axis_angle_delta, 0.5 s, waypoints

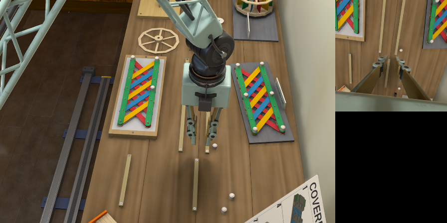R 578 457 95, -1 2 -100, 100 -1 -1, 27. Camera 554 -377 1079, -6 68 -73, 100 8 0

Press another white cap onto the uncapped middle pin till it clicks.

position: 8.9 -13.0 -1.9; rotation: -0.87 -0.49 0.00 1.0
